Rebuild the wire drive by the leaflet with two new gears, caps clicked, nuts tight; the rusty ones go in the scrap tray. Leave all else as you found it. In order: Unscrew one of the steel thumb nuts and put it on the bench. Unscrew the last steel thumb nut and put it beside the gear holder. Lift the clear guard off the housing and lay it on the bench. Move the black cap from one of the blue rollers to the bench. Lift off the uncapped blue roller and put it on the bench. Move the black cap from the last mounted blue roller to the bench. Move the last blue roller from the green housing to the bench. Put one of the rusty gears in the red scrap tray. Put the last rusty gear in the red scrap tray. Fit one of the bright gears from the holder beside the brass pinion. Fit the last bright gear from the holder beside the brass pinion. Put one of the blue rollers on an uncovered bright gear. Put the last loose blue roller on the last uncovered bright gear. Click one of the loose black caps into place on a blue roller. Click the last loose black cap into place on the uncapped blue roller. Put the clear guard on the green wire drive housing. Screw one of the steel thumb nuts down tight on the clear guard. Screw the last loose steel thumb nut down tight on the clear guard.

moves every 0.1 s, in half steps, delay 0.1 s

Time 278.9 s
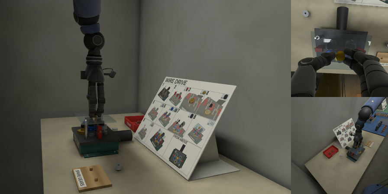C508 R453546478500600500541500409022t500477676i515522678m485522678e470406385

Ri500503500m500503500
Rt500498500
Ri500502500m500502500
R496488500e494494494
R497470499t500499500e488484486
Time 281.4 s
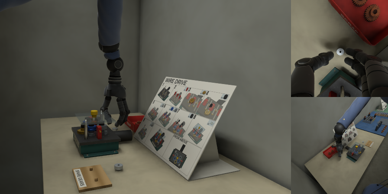C508 R466567525500600500587500451031t500472676i515526678m485526678e472418435

R497520504e516534505
R497526504e522544502
R498524501e521544500
R498520501e514534501
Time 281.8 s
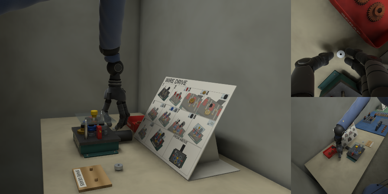C508 R467572526499600500587501451031t500472676i515526678m485526678e475425435

R497514499e508520502
R496506502e505512504
Re502508504
Rt500500501
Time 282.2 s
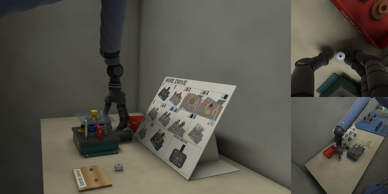C508 R466574526500600500587500451031t500472676i515526678m485526678e476427435

Rt500503501i500497501m500497501
Rt500511501i500490501m500490501
Rt500503499i500497499m500497499
Rt500509497i500492498m500492498
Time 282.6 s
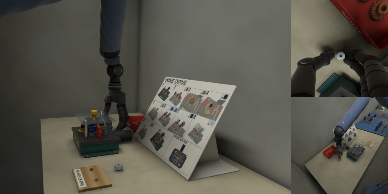C508 R467574526500600500587500451020t500479677i515521678m485520678e476427435

Rt500512495i500489496m500489496
hold
Ri500492498
hold
hold
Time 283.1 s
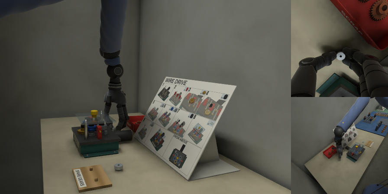C508 R467574526500600500587500451015t500481675i515518677m485518677e476427436

R497486499
R497472499500498500500
R497452499500488500500
R495436496500480500500
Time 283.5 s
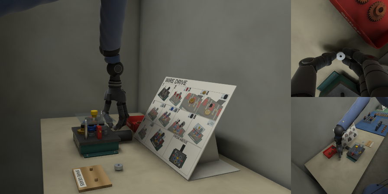C508 R467569525500600500589500454014t500481675i515518677m485518677e475423434

R492422486500474500500
R488412477498468501500
R484410466497466499500
R480416454497464499500e473434449
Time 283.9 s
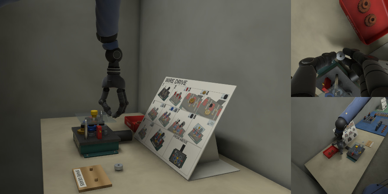C508 R464552521500600500597500474014t500481675i515518677m485518677e470411426

R476426442498464501500e474440439
R473436433498466501500e478448428
R469452428498468501500e482462428
R469468428498470501500e487472432
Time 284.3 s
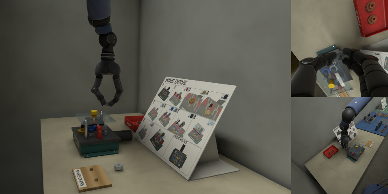C508 R459539507501600500600499499014t500481675i515518677m485518677e464399411

R475490445498476501500e495488453
R484506466498484501500e503500476
R492512484498492501500
R495510496
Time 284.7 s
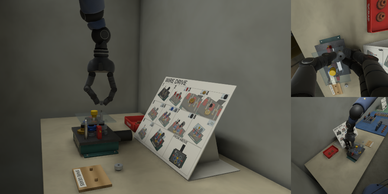C508 R455539498500600500599500512014t500481675i515518677m485518677e464397405

hold
hold
hold
R496506500
R496516502
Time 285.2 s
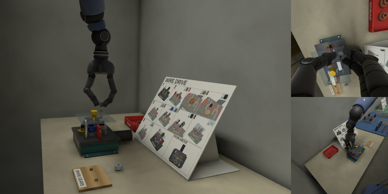C508 R455540498500600500599500512014t500481675i515518677m485518677e464398405

R496518502
R496512502
R496510500
R496508500
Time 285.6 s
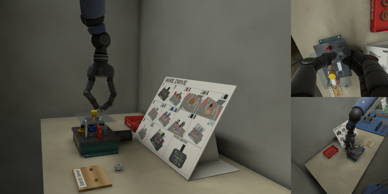C508 R455544498500600500599500512014t500481675i515518677m485518677e466400406

R498504501
hold
hold
hold
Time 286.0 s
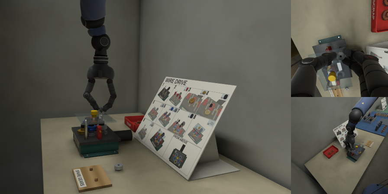C508 R455545498500600500599500512014t500481675i515518677m485518677e466401407

R497500499
R497504499
hold
hold
R496500502500510500500
